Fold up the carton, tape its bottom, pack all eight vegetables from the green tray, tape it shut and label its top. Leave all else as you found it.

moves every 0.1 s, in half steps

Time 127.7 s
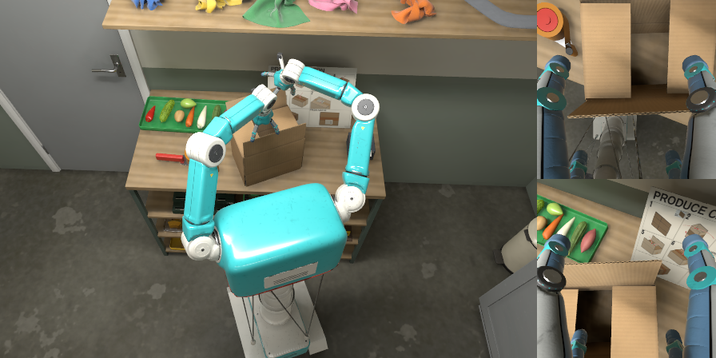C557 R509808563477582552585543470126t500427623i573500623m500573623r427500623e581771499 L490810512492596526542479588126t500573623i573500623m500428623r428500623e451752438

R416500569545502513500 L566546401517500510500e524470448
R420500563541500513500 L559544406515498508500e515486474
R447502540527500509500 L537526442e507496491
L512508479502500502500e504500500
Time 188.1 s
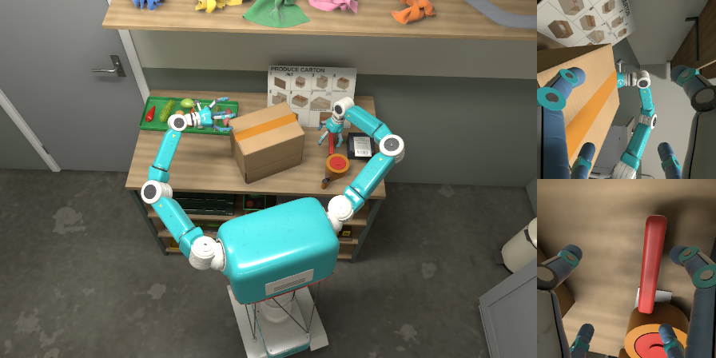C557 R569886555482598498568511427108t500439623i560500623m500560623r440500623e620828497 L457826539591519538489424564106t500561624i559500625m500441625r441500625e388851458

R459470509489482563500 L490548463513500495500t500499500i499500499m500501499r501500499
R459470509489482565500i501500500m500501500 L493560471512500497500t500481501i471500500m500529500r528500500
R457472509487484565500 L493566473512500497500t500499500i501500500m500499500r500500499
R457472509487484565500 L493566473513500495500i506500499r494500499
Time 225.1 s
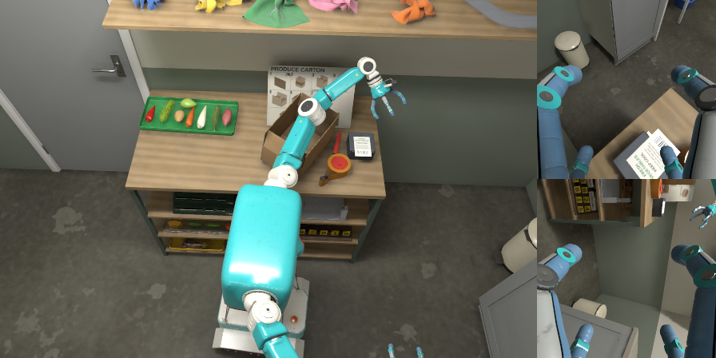C557 R608868312510537592573434519111t500438623i562500623m500562623r438500624e532836270 L627831551554567450486448416110t500561623i561500623m500438623r438500623e543829546

B490500501
B490500501
B490500502
B490500502
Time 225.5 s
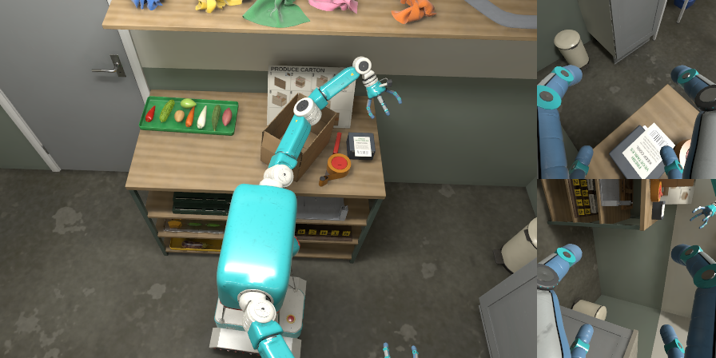C557 R604868313509537592573434519111t500438623i562500623m500562623r438500624e528836271 L622831552554567450487448416110t500561623i561500623m500438623r438500623e538829547

B491501502
B492501502
B493501502
B495501502
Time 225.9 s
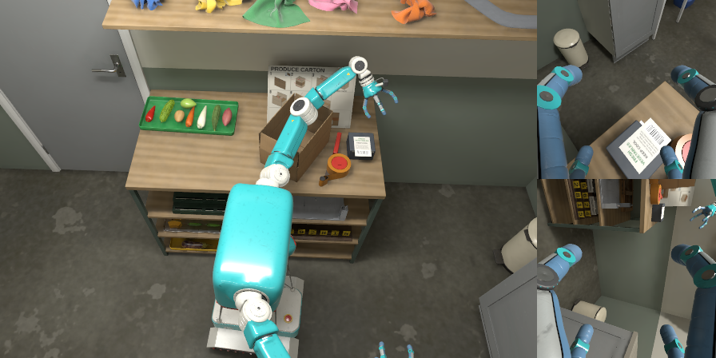C557 R601868314509537592573434519111t500438623i562500623m500562623r438500624e525836271 L618831552554567450487448416110t500561623i561500623m500438623r438500623e535829547

B496501502
B497501503
hold
B496501502
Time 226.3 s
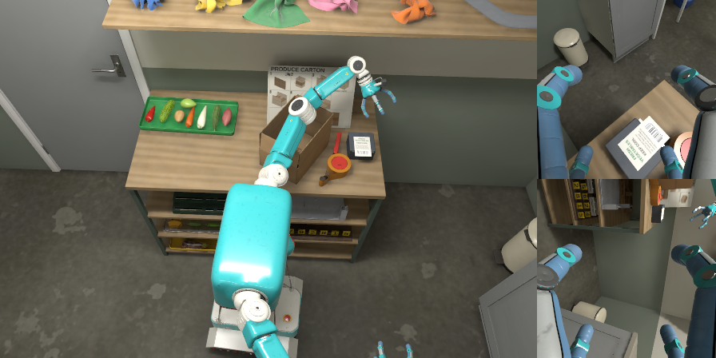C557 R600868314509537592573434520111t500438623i562500623m500562623r438500624e524836271 L617831553555567450487448416110t500561623i561500623m500438623r438500623e533829547

B488501503
B478501504
B466501506
B456501509
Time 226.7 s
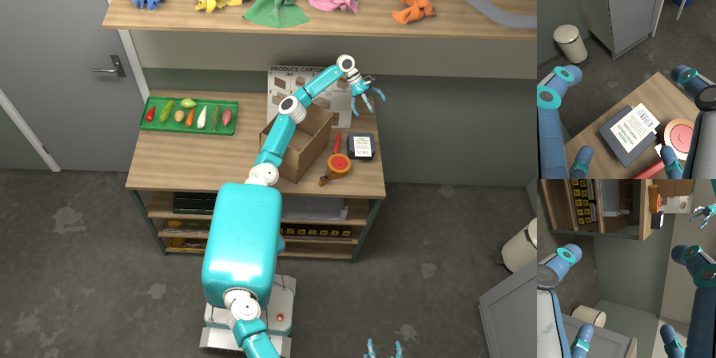C557 R590868317508537592572434521111t500438623i562500623m500562623r438500624e516836273 L604831556555567450488448416110t500561623i561500623m500438623r438500623e522829549

B448501511
B441501514
B436501516
B434501517
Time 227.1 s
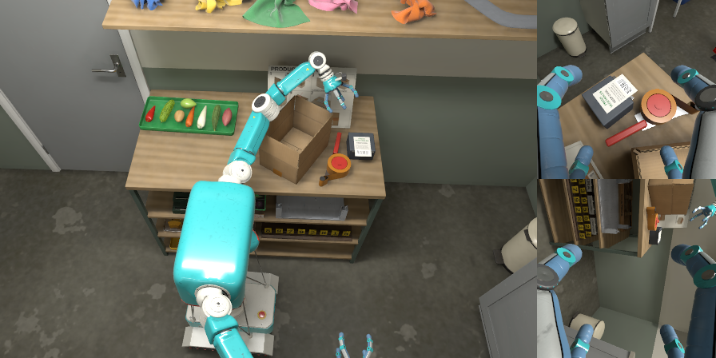C557 R569868321506537593572434522111t500438623i562500623m500562623r438500624e495836276 L578831560556567452490448415110t500561623i561500623m500438623r438500623e494829552

B436501518
B439500520
R500498502 L498498502 B445500521
L498498502 B454501518
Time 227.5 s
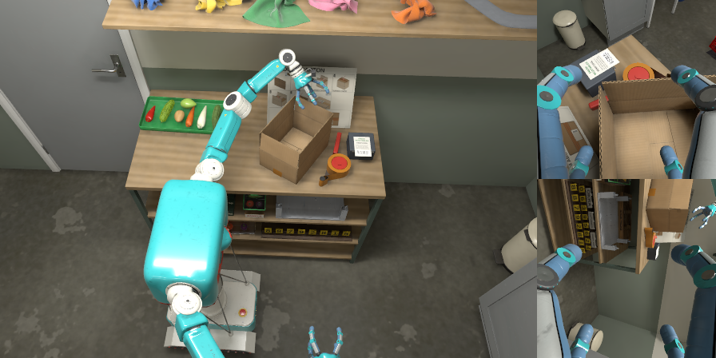C557 R543868326503537593571434524111t500438623i562500623m500562623r438500624e473836279 L545831566558567453492448415110t500561623i561500623m500438623r438500623e464829555

R500498498 L502498498 B464501517
B474501518
B487501516
hold
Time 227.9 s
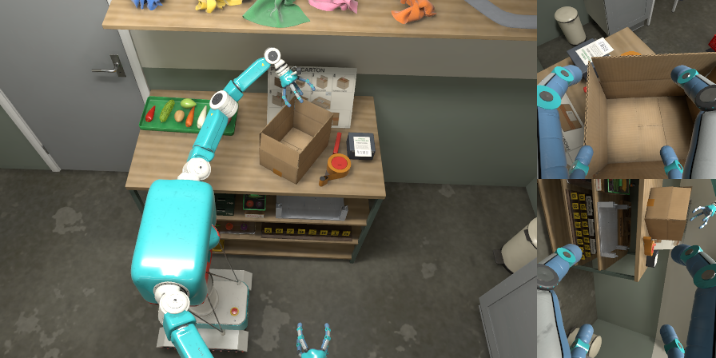C557 R536867330501537593571434526111t500438623i562500623m500562623r438500624e464836280 L532830569559567455494448415110t500561623i561500623m500438623r438500623e450829556

hold
hold
hold
hold
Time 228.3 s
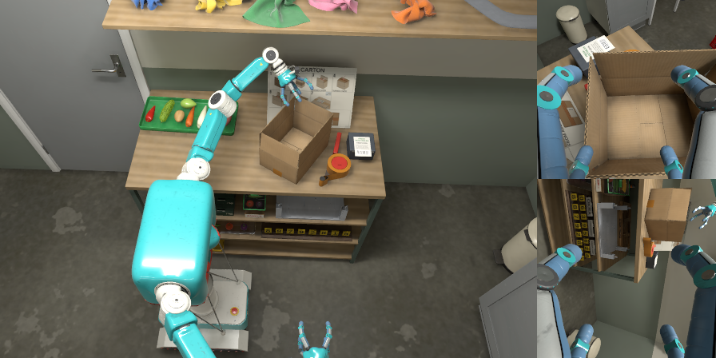C557 R536868330500537593570434526111t500438623i562500623m500562623r438500624e466836281 L531831570559567455495448415110t500561623i561500623m500438623r438500623e448829556

hold
hold
hold
B500500500
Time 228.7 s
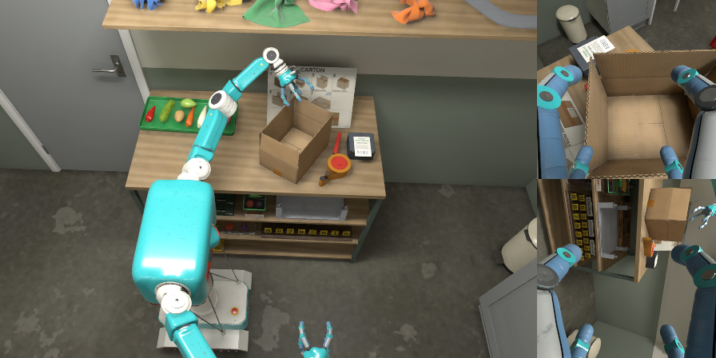C557 R537868330500537593570434526111t500438623i562500623m500562623r438500624e466836281 L532831570559567455495448415110t500561623i561500623m500438623r438500623e448829556

B500500505
B501500517
B502500533
R498496504 L494496503 B503501546
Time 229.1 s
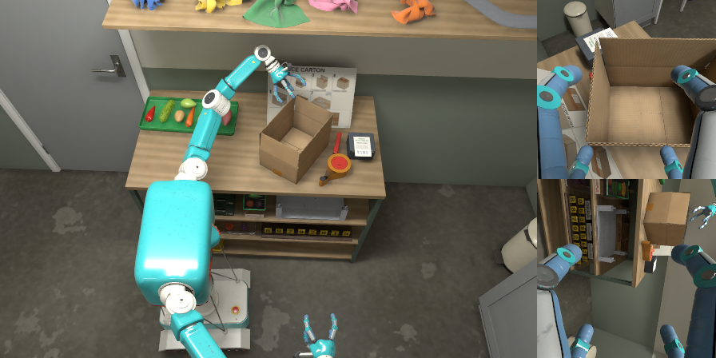C557 R543868339494537593568434531111t500438623i562500623m500562623r438500624e473836283 L521831577562567459501448415110t500561623i561500623m500438623r438500623e442829557

B504503556
R502498502 L500500502 B504504564
L498498502 B504506566
R498498500 B504509565
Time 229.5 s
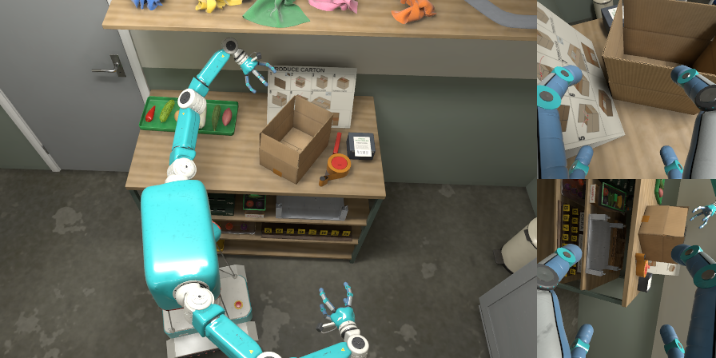C557 R558868365475537589561434544111t500438623i562500623m500562623r438500624e499836296 L488831594569567473518448417110t500561623i561500623m500438623r438500623e416829559

B504511561
B504513554
B504515543
L500498498 B504517530
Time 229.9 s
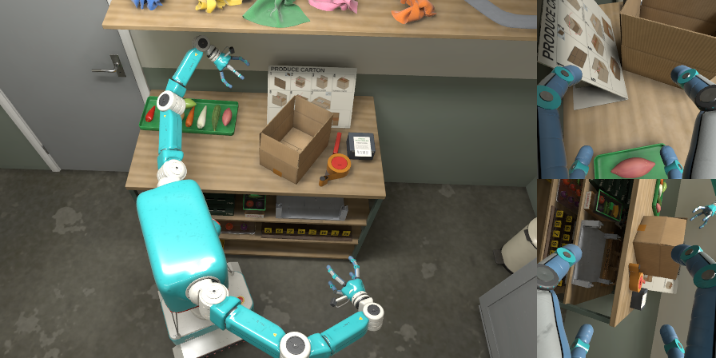C557 R565868386463537585554434553111t500438623i562500623m500562623r438500624e519836310 L463831602572567483530448420110t500561623i561500623m500438623r438500623e394829556

L502498498 B504518518
R498496498
L500496498 B503519504
L498496498 B503519505
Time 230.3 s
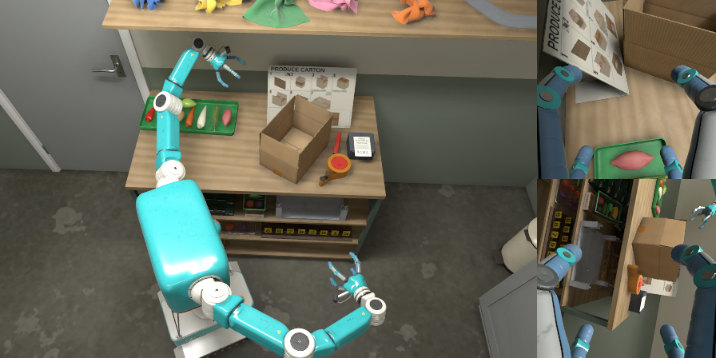C557 R566868388461537584553434554111t500438623i562500623m500562623r438500624e522836313 L460831603573567484531448421110t500561623i561500623m500438623r438500623e390829555

B503519507
B503520508
B504520509
B504520510
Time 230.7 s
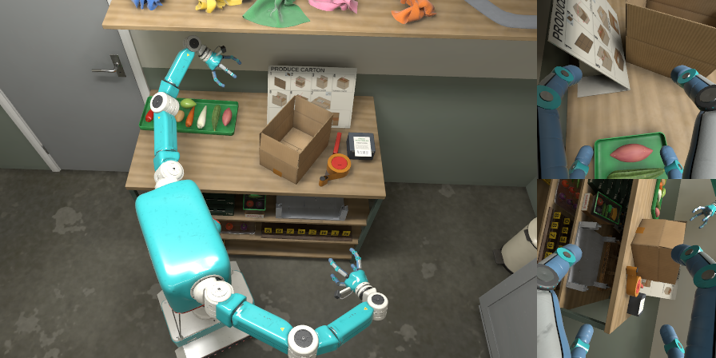C557 R567868392458537583551434555111t500438623i562500623m500562623r438500624e525836315 L454831604573567487534448422110t500561623i561500623m500438623r438500623e387829554

B503521508
B503521510
B504521514
B504522514
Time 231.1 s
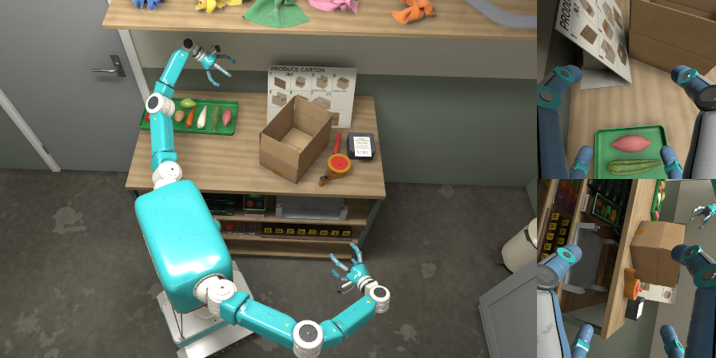C557 R568868398456537581549434557111t500438623i562500623m500562623r438500624e529836319 L448831605573567489536448423110t500561623i561500623m500438623r438500623e382829553

B504523512
B504523514
B503524514
L498498500 B503524515
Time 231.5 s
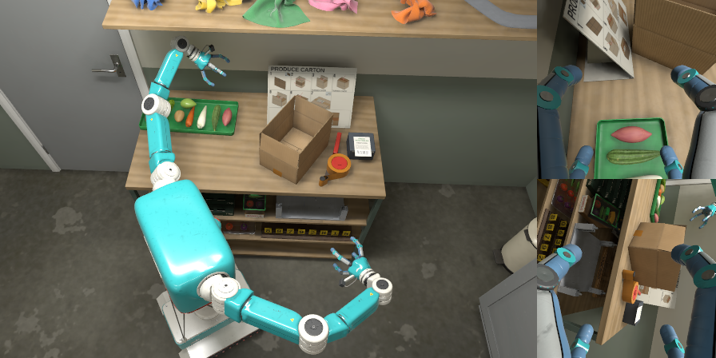C557 R570868403453537580547434559111t500438623i562500623m500562623r438500624e533836323 L442831606574567492539448424110t500561623i561500623m500438623r438500623e378829551

B504525520
B504526518
B503526513
B503527515
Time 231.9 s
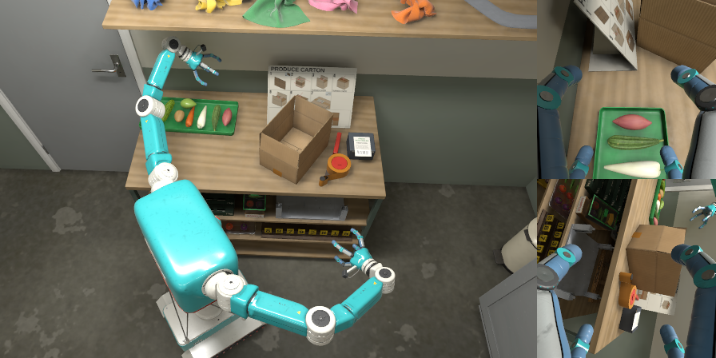C557 R571868411448537577544434561111t500438623i562500623m500562623r438500624e539836330 L433831607574567496543448427110t500561623i561500623m500438623r438500623e372829549

B503527519
B503528517
B503529516
B503530516
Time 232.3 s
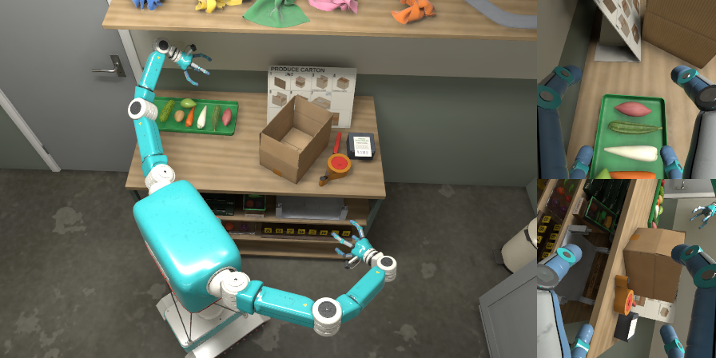C557 R572868420444537574540434564111t500438623i562500623m500562623r438500624e545836337 L422831607574567500548448429110t500561623i561500623m500438623r438500623e365829546

R496496500 B503530514
B503531514
B503532513
B502532512
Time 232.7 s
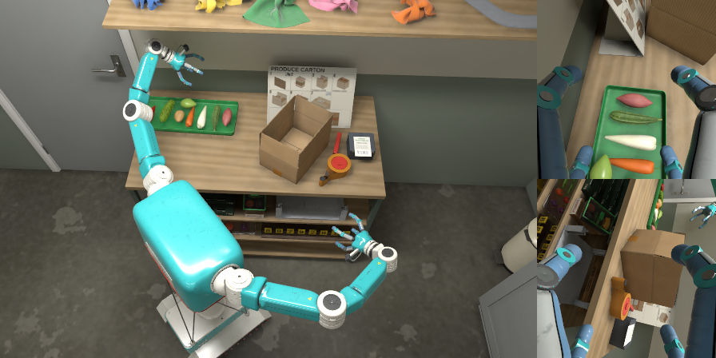C557 R572868427441537571537434565111t500438623i562500623m500562623r438500624e549836342 L415831607574567503551448431110t500561623i561500623m500438623r438500623e360829543

B502533511
B502533514
B502534511
R500498498 B501534508
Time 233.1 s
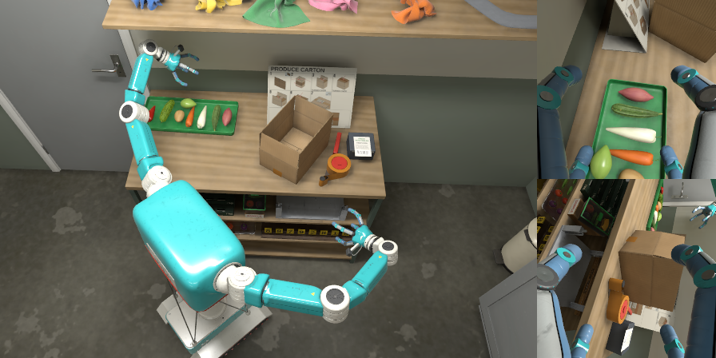C557 R572868432438537569535434567111t500438623i562500623m500562623r438500624e552836347 L409831607574567506553448433110t500561623i561500623m500438623r438500623e356829541

B501535507
B501535508
B501535506
hold
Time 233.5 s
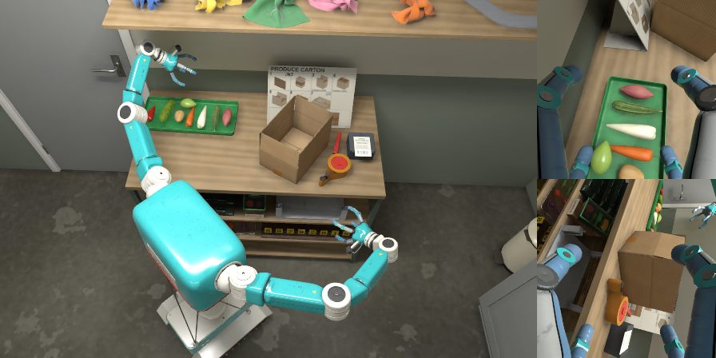C557 R572868434438537569534434567111t500438623i562500623m500562623r438500624e553836349 L407831607574567507554448434110t500561623i561500623m500438623r438500623e355829540

hold
hold
hold
B500500500
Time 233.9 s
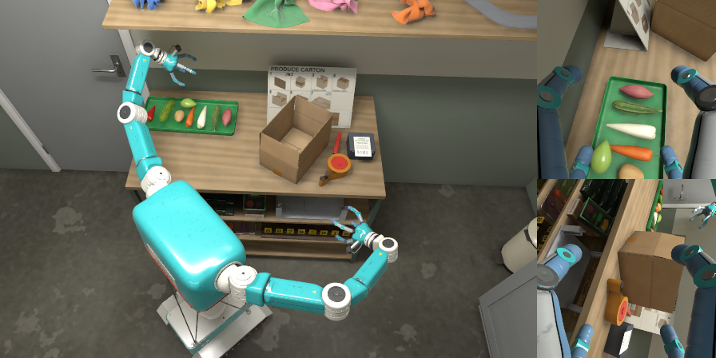C557 R572868434438537569534434567111t500438623i562500623m500562623r438500624e554836349 L407831607574567507554448434110t500561623i561500623m500438623r438500623e355829540

hold
hold
hold
hold
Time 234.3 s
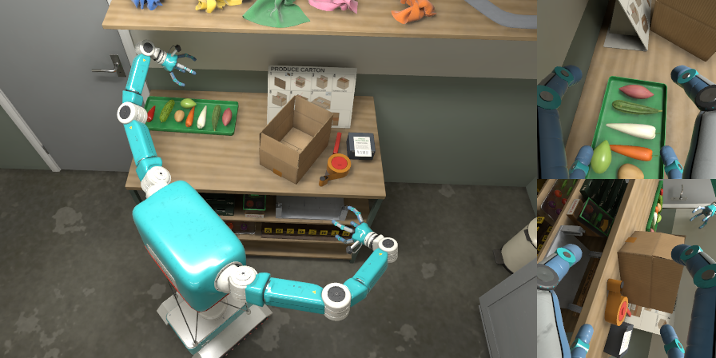C557 R572868434437537569534434567111t500438623i562500623m500562623r438500624e554836349 L407831607574567507554448434110t500561623i561500623m500438623r438500623e355829540

hold
hold
hold
hold
